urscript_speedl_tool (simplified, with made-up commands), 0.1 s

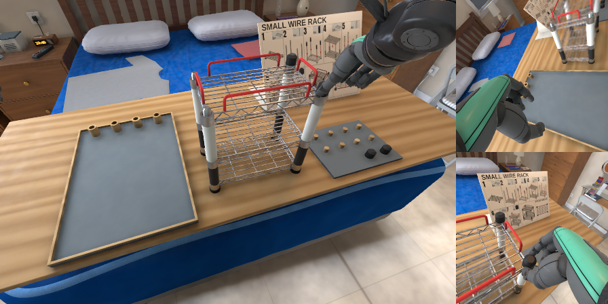R 190 224 381, -31 91 27, 60 -3 80, 10, tips 16 31 124, 15 66 126, 7 44 68, -10 42 60, -21 40 55. L -400 183 279, 10 99 -6, -52 0 -85, 27, tips 15 -18 124, 15 -76 125, 6 -44 74, -10 -40 66, -22 -39 60. Base. Head 6 39. Camera 683, -1 73 68, 100 1 0

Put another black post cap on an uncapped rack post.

right: speedl(in_tool([0.000, 0.000, 0.000, 0.00, 0.00, 0.00]), a=5)
right: rq_move(226)
right: set_thumb([0.000, -0.014, -0.001])
right: set_index([-0.002, 0.019, 0.001])
right: set_middle([0.000, 0.000, 0.000])
right: set_ring([0.000, 0.000, -0.016])
right: set_little([0.000, 0.000, 0.000])
left: speedl(in_tool([0.000, 0.000, 0.000, 0.00, 0.00, 0.00]), a=5)
left: rq_move(182)
left: set_thumb([0.000, 0.000, 0.000])
left: set_index([0.000, 0.000, 0.000])
left: set_middle([0.000, 0.000, 0.000])
left: set_ring([0.000, 0.000, 0.000])
left: set_little([0.000, 0.000, 0.000])
set_base([0.000, 0.000, 0.00])
set_head([0.00, 0.00])
